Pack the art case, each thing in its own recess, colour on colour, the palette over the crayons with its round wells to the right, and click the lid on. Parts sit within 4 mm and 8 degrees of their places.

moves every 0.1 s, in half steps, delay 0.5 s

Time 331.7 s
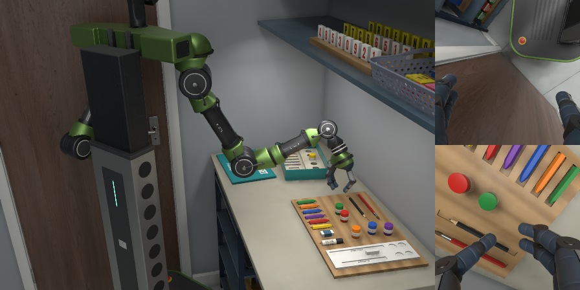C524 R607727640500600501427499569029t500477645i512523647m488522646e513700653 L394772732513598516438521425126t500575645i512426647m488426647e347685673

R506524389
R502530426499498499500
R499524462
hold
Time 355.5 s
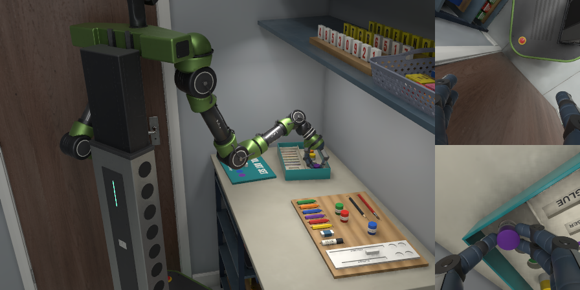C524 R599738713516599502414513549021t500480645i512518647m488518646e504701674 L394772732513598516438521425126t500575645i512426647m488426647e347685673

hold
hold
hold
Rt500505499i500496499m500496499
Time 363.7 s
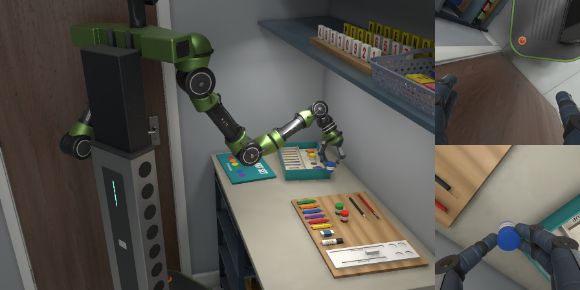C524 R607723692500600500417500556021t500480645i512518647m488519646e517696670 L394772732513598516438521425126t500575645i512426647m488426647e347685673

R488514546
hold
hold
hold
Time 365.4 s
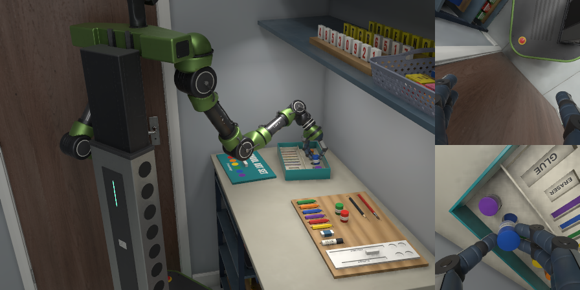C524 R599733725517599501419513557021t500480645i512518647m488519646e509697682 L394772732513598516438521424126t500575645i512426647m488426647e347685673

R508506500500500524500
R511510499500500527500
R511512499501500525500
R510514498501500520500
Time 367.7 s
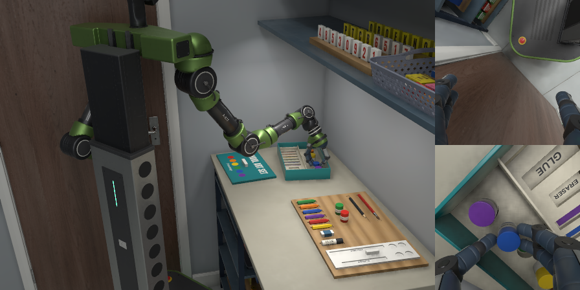C524 R600740725500600502418499557027t500477645i512521647m488522646e516693684 L394772732513598516438521424126t500575645i512426647m488426647e347685673

R509486317
R509494317
R509496314499498499500
R509498314
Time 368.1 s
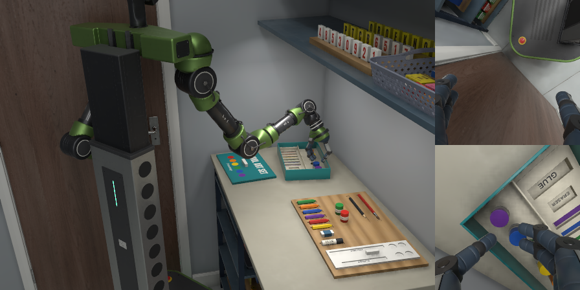C524 R601730716500600502418499557029t500477645i512523647m488522646e515694680 L394772732513598516438521424126t500575645i512426647m488426647e347685673

R509498314499498499500
R507498316497498500500
R507498316497498500500
R509500317
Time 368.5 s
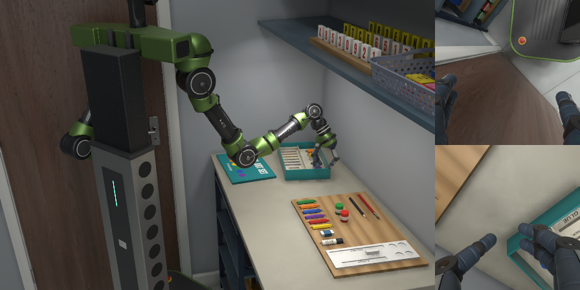C524 R602727690499600502417498556029t500477645i512523647m488523646e512699669 L394772732513598516438521425126t500575645i512426647m488426647e347685673

R509502317499498499500
R508508327
R507514342
R505524381
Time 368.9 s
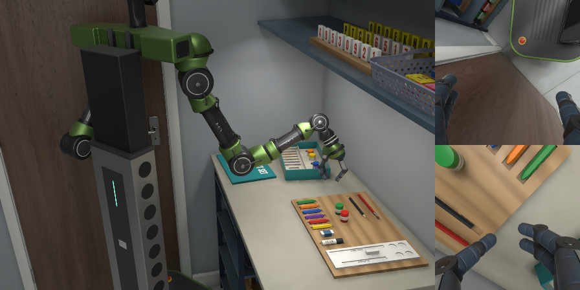C524 R604727662500600501417499555029t500477645i512523647m488523646e510701659 L394772732513598516438521425126t500575645i512426647m488426647e347685673

R502530421
R499526459
hold
hold
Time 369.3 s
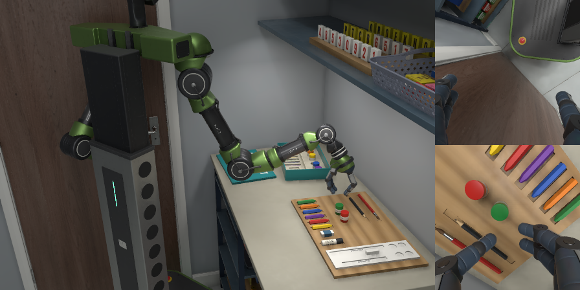C524 R606727634500600501416499555029t500477645i512523647m488523646e511701650 L394772732513598516438521425126t500575645i512426647m488426647e347685673

hold
hold
R499512499499500499500t500498500i500502500m500502500
R500526500
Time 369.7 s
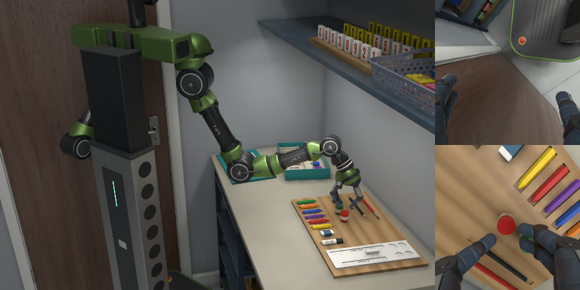C524 R606731618500600501416499554029t500477645i512523647m488523646e511701645 L394772732513598516438521425126t500575645i512426647m488426647e347685673

R497536500
R499534501
R497524500
hold
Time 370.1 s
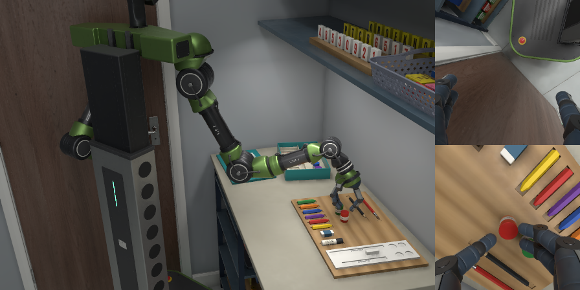C524 R606732618500600501416500555029t500477645i512523647m488523646e511701644 L394772732513598516438521425126t500575645i512426647m488426647e347685673

hold
hold
hold
Rt500503500i500495500m500496500
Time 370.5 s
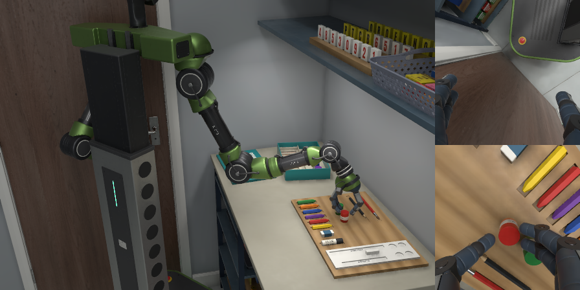C524 R606737617500600500416500554032t500475645i512524647m488525646e510701645 L394772732513598516438521425126t500575645i512426647m488426647e347685673

Rt500504500m500495500
Rt500504500i500495500
Rt500504500i500495500m500495500
R499498501t500504500i500495500m500495500
Rt500499500i500499500m500499500
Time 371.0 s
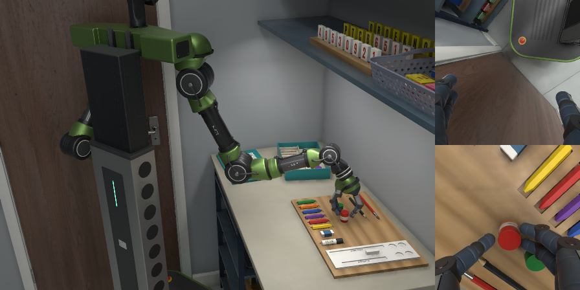C524 R606739617500600500416500554033t500475645i512524647m488525646e509702645 L394772732513598516438521425126t500575645i512426647m488426647e347685673

Rt500504499i500497499m500497499
Rt500508497i500494497m500495498
R499494501t500512496i500492497m500493497
R497476503
R498452509500498500500i500492498m500492498
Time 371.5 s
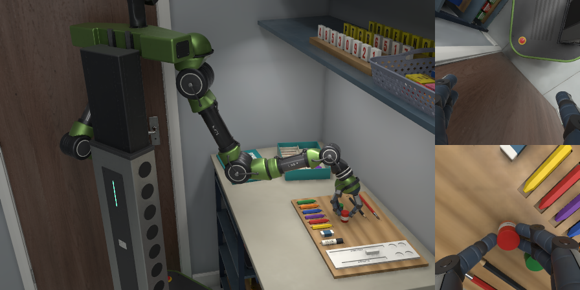C524 R606738617500600500416500554024t500478646i512519647m488519647e509702645 L394772732513598516438521425126t500575645i512426647m488426647e347685673

R496426537500492500500m500492498
R495410571500484500500i500491497
R492420617500476500500
R491440653500468500500
R489466676499464501500
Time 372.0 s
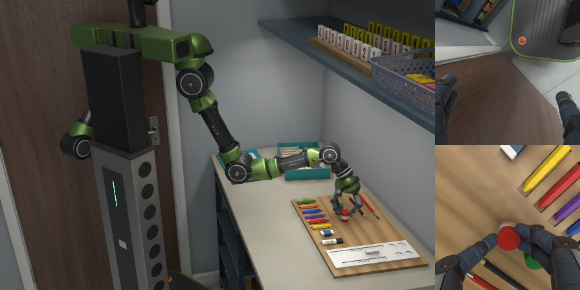C524 R606737618500600500416500555021t500480645i512518646m488519646e509702645 L394772732513598516438521425126t500575645i512426647m488426647e347685673

R488484686500462500500
R487494688500462500500
R487498688501460501500
R487498688501460501500
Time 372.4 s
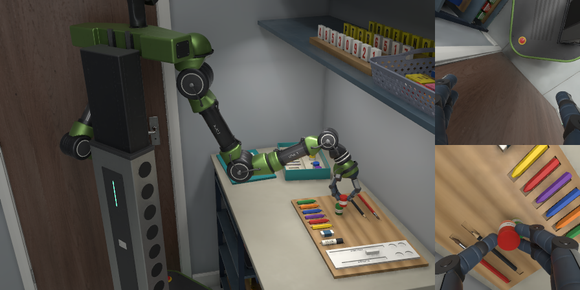C524 R606725628501600500412501548021t500480645i512518647m488519646e511701647 L394772732513598516438521425126t500575645i512426647m488426647e347685673

R489498689501460501500
R487498690500462500500
R487498690501462499500
R487496690501462499500
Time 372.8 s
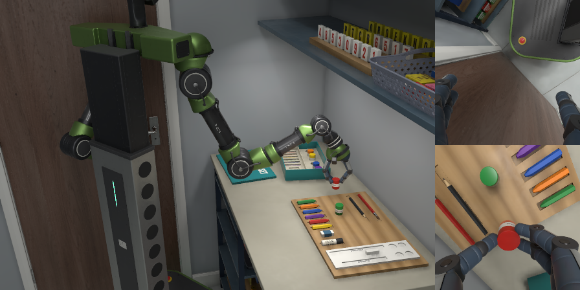C524 R605723656500600499404501529021t500480645i512518647m488519646e509702655 L394772732513598516438521425126t500575645i512426647m488426647e347685673

R489498689503460500500
R489498689503460500500
R489498689501460501500
R489498689501460501500
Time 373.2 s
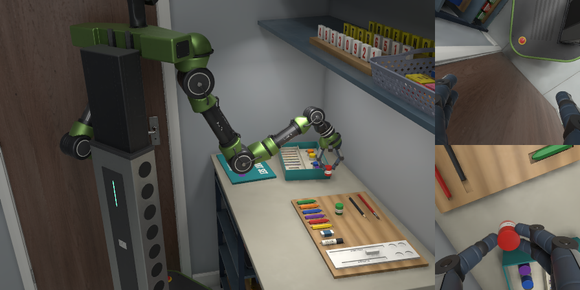C524 R604723685500600499400500509021t500480645i512518647m488519646e510701663 L394772732513598516438521425126t500575645i512426647m488426647e347685673

R489496689501462499500
R487498688501462499500
R486498686501462499500
R488500678503462500500
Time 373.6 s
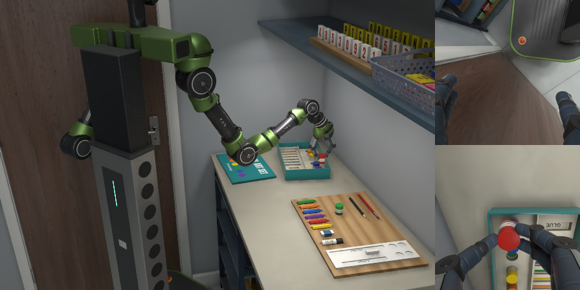C524 R603723714500600499401500488021t500480645i512518647m488519646e513698673 L394772732513598516438521425126t500575645i512426647m488426647e347685673

R489504662503466500500
R490510628503474500500
R492516590503482500500
R494514551
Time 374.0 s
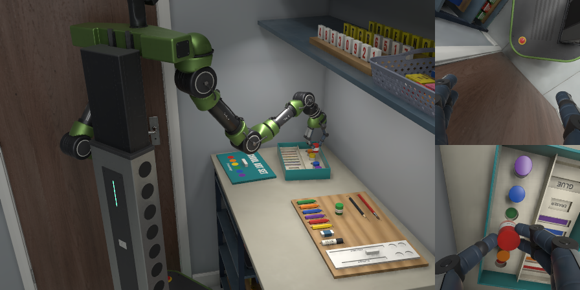C524 R601723742500600499405500468021t500480645i512518647m488519646e517691686 L394772732513598516438521424126t500575645i512426647m488426647e347685673

R497508524501494499500
hold
hold
hold
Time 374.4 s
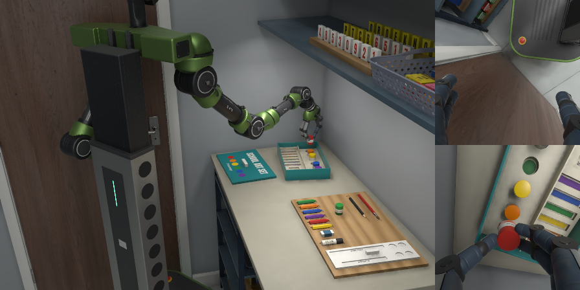C524 R600724767500600499412499453021t500480645i512518647m488519646e522681699 L394772732513598516438521424126t500575645i512426647m488426647e347685673

hold
hold
hold
R500498494
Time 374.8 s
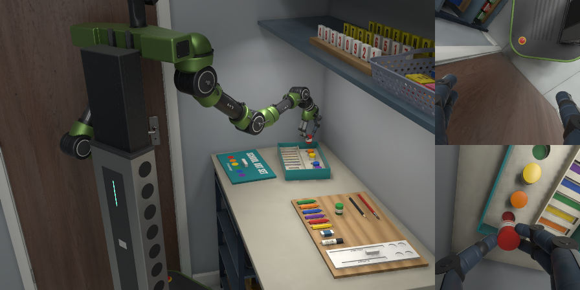C524 R600726771500600500414500449021t500480645i512518647m488519646e523677702 L394772732513598516438521425126t500575645i512426647m488426647e347685673

hold
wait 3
R496504499500500494500
R493512499499500486500
R490526499500500476500
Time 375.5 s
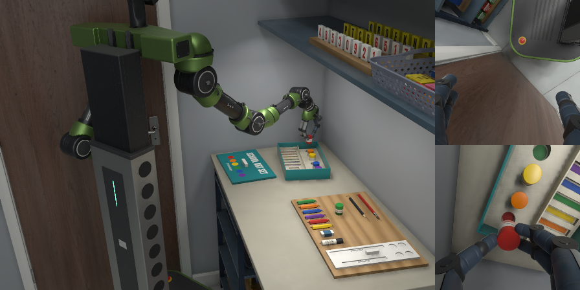C524 R600726771500600500414500449021t500480645i512518647m488519646e523678702 L394772732513598516438521424126t500575645i512426647m488426647e347685673

R489536501501500472500
R489546501502500474500
R493548499500500482500
R494542497
R496532499
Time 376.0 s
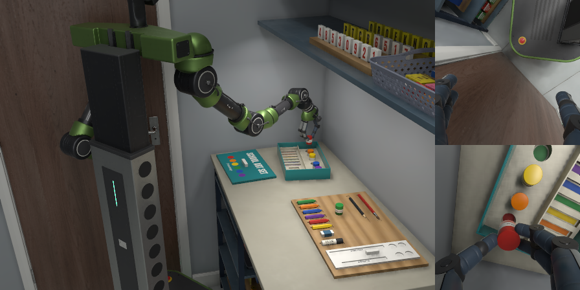C524 R600727771504600500414503449021t500480645i512518647m488519646e522679702 L394772732513598516438521424126t500575645i512426647m488426647e347685673

R493520499
R493510499
R496508499500500506500
R501506499501500514500
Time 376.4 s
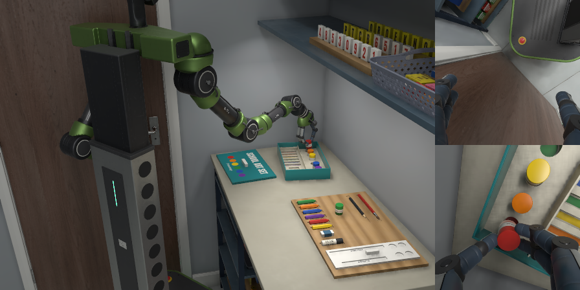C524 R599734771516599500415514450021t500480645i512518647m488519646e516685699 L394772732513598516438521424126t500575645i512426647m488426647e347685673

R508508497500500524500
R513510498500500530500
R511512499500500527500
R510512498500500521500
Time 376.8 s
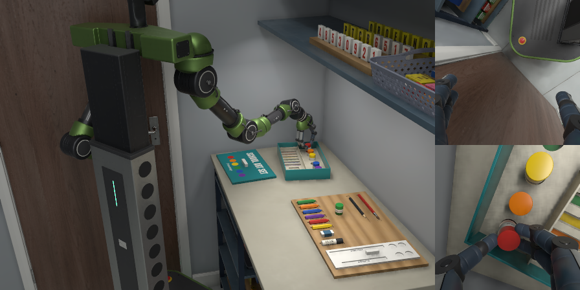C524 R598737771517598500415515449021t500480645i512518647m488519646e515686699 L394772732513598516438521424126t500575645i512426647m488426647e347685673

R504508498t500509497m500491497
hold
hold
hold
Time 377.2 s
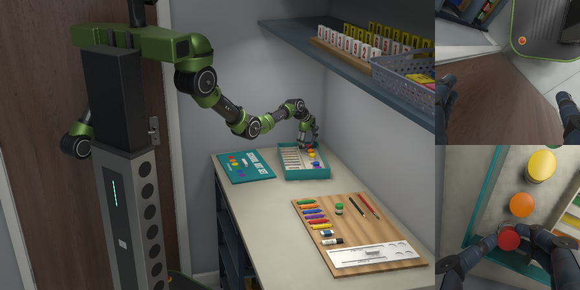C524 R599739771506600500414505450021t500480645i512518647m488519647e519682701 L394772732513598516438521424126t500575645i512426647m488426647e347685673

hold
Rt500507498i500494498m500494498
Rt500502499i500498499m500498499
Rt500499500i500501500m500501500
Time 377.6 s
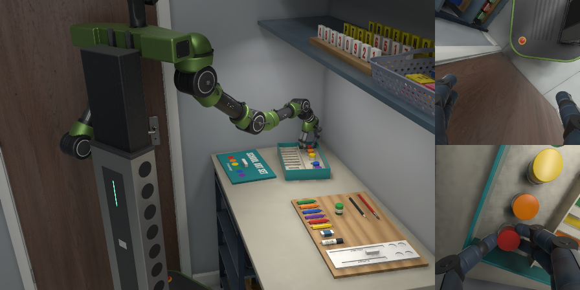C524 R600740771499600500414499449021t500480645i512518646m488518646e523677703 L394772732513598516438521425126t500575645i512426647m488426647e347685673

Rt500498500i500502500m500502500
Rt500498500i500502500m500502500
hold
R499496499t500499500i500501500m500501500
R498476496
R499456486500502500500i500502500m500501500
R500438452500510500500
R501434409500520500500m500501500
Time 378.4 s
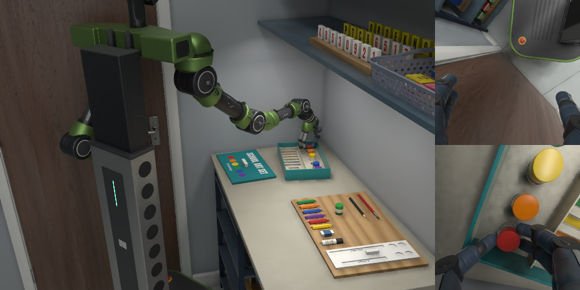C524 R600741771499600500414499449025t500478645i512520647m488521646e523677703 L394772732513598516438521424126t500575645i512426647m488426647e347685673

R503448365500530500500i500501500
R504464337500536500500
R506480320500540500500
R504490313500542500500
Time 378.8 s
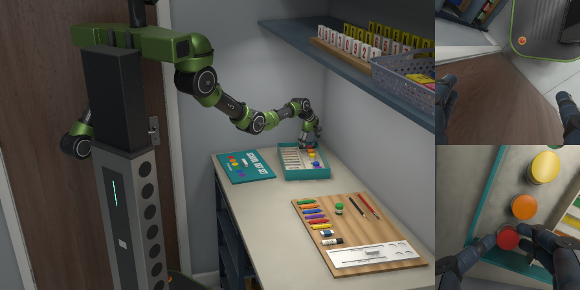C524 R600738771499600500414499450027t500477645i512521647m488521646e523677702 L394772732513598516438521424126t500575645i512426647m488426647e347685673

R504496310500542500500
R504498310500544500500
R504500310497544500500
R504500313497544500500
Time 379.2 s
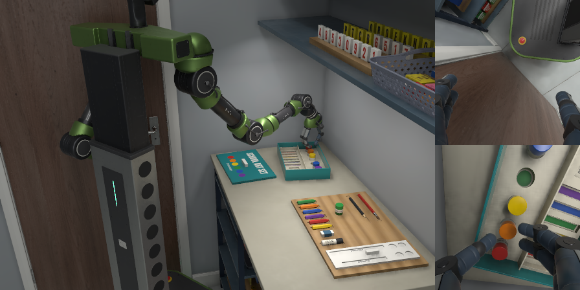C524 R601730755499600500408499461028t500477645i512522647m488522646e519686693 L394772732513598516438521425126t500575645i512426647m488426647e347685673

R504500313497542500500
R504498313499542499500
R503498312499542499500
R503498312499542499500
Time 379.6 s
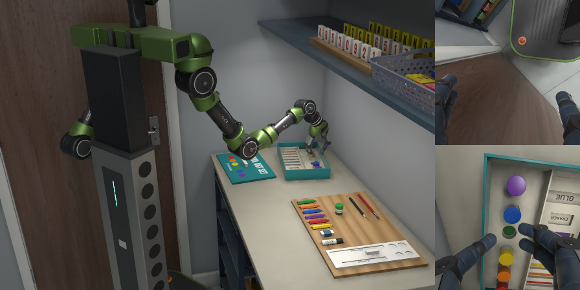C524 R602729726499600501402499482028t500477645i512522647m488522646e514696679 L394772732513598516438521424126t500575645i512426647m488426647e347685673

R503498312499542501500
R504498313499542501500
R504498313497542500500
R506500314499542499500
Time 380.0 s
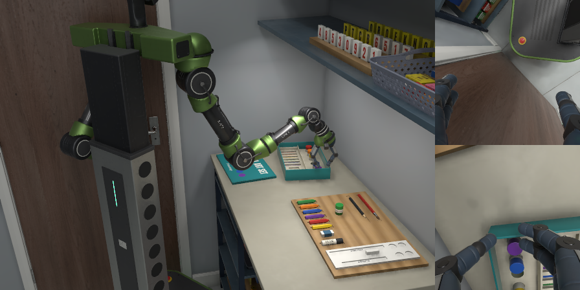C524 R603729698499600501400499504028t500477645i512522647m488522646e509701668 L394772732513598516438521424126t500575645i512426647m488426647e347685673

R504504323499540499500
R503506338499538499500
R502512372497530500500
R501516409497520500500
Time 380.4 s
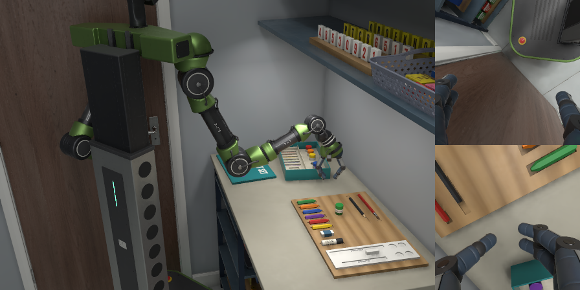C524 R603729669500600501403499526028t500477645i512522647m488522646e507703659 L394772732513598516438521425126t500575645i512426647m488426647e347685673

R500514449
hold
R498502493499502499500
hold
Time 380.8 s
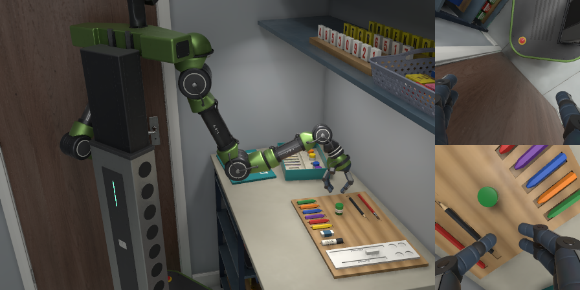C524 R604730642500600501411500546028t500477645i512522647m488522646e508703652 L394772732513598516438521425126t500575645i512426647m488426647e347685673

hold
hold
hold
hold
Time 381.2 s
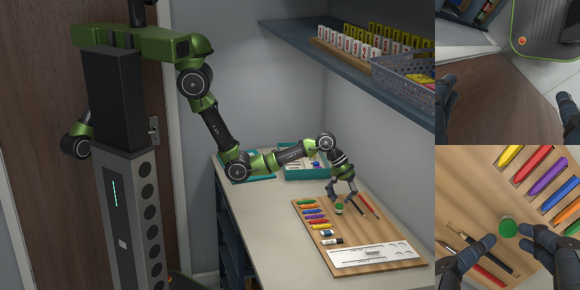C524 R605732631500600500416500554028t500477645i512522647m488522646e508702649 L394772732513598516438521425126t500575645i512426647m488426647e347685673

hold
R497498503
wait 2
R497512500t500498500i500502500m500502500
R497526500
R496536499
R494536500501500501500
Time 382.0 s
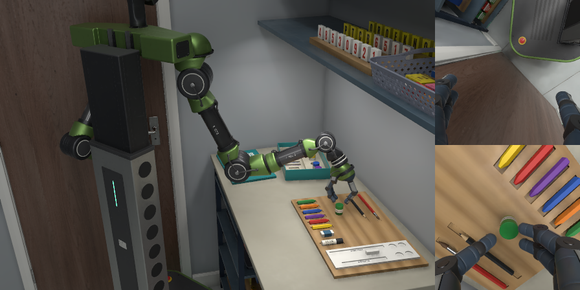C524 R605732631500600500416500554028t500477645i512522647m488522646e508702649 L394772732513598516438521425126t500575645i512426647m488426647e347685673

hold
R497512500
hold
hold
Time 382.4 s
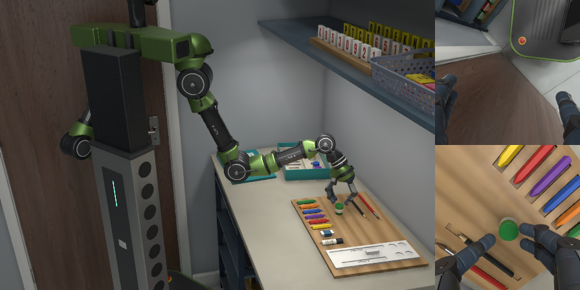C524 R605734631500600500416500554031t500475645i512524647m488524646e508703649 L394772732513598516438521425126t500575645i512426647m488426647e347685673

hold
Rt500503500i500496500m500496500
Rt500504500i500495500m500495500
Ri500495500
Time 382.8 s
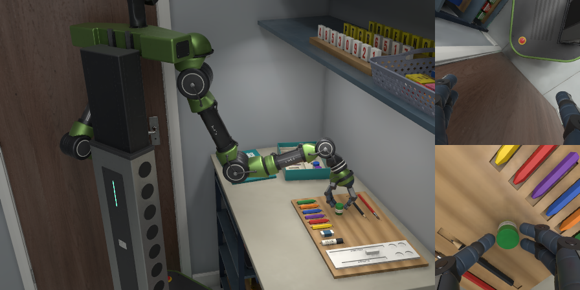C524 R604738631500600500416499554032t500475645i512524647m488524646e506703649 L394772732513598516438521425126t500575645i512426647m488426647e347685673

Rt500504501i500495500m500495500
Rt500504501i500495500m500495500
Rt500499500i500499500m500498500
Rt500503498i500497499m500498499
R499500501t500508497i500494498m500495498
R499496501t500512496i500492497m500493497
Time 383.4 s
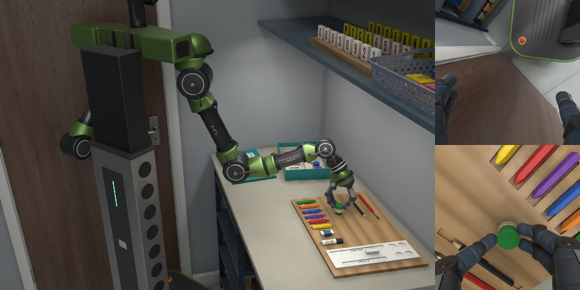C524 R604738631500600500416499554025t500478645i512521647m488520646e506703649 L394772732513598516438521425126t500575645i512426647m488426647e347685673

R497478503i500492497
R498456509i500491497m500492498
R497428533
R495412565
R493420609
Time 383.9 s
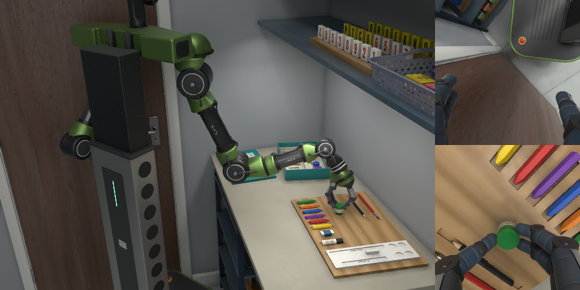C524 R604738631500600500416499554022t500479645i512519647m488518646e506703649 L394772732513598516438521425126t500575645i512426647m488426647e347685673

R490440645
R490464669500498500500
R489482679
R490492682500496500500
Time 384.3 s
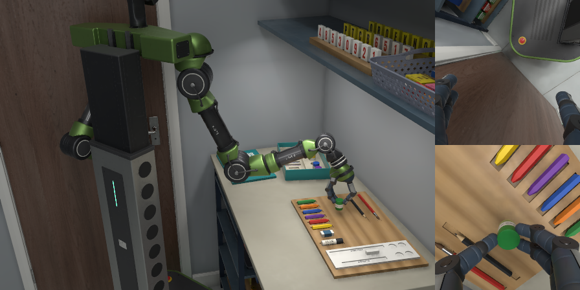C524 R604732633500600500416500554021t500480645i512519647m488518647e507703649 L394772732513598516438521425126t500575645i512426647m488426647e347685673

R490496682
R488496683
R488498683500496500500
R488498683
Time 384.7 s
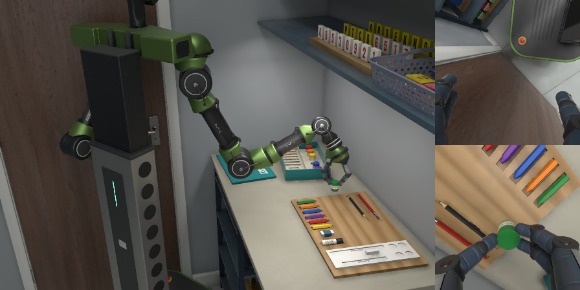C524 R604723654500600500416500554021t500480645i512519647m488518647e510702655 L394772732513598516438521425126t500575645i512426647m488426647e347685673

R488498683
R488498683501498499500
R488498680503496500500
R489502671
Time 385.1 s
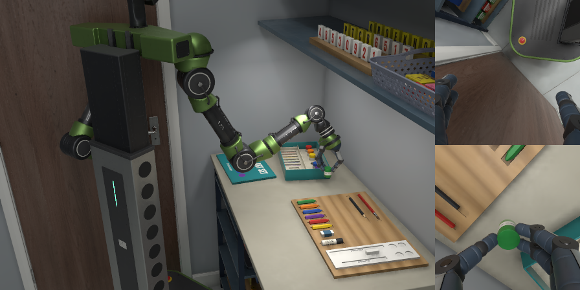C524 R603723681500600500415500552021t500480645i512519647m488518647e511700665 L394772732513598516438521425126t500575645i512426647m488426647e347685673

R490504655
R491512621
R493516585
R495514547
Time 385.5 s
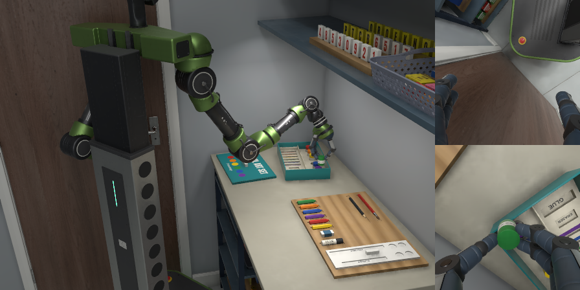C524 R601723709500600499414500551021t500480645i512519647m488518647e515696676 L394772732513598516438521425126t500575645i512426647m488426647e347685673

hold
R499502507
hold
hold
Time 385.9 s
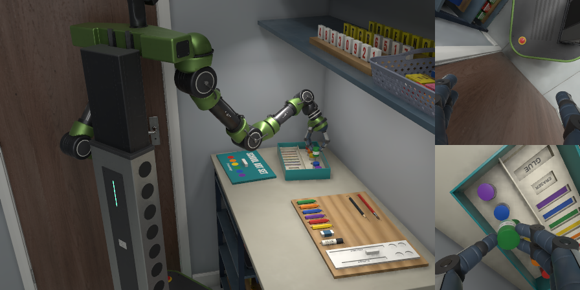C524 R600724732500600500413500550021t500480645i512519647m488518647e519689689 L394772732513598516438521424126t500575645i512426647m488426647e347685673

R497498500
R497498500500500497500
R496504499500500492500
R491512498501500484500
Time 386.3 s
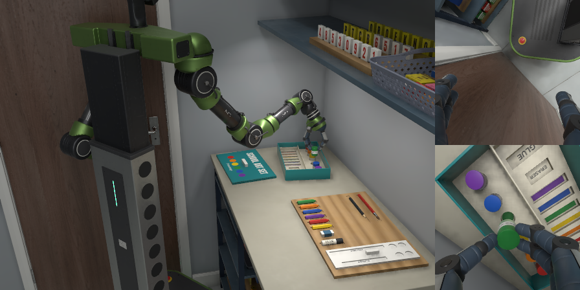C524 R600726736500600500413500550021t500480645i512519647m488518647e519687692 L394772732513598516438521425126t500575645i512426647m488426647e347685673

R489524498500498476500
R486534498503498470500
R489544498502500474500
R491548498502500480500
R496542499
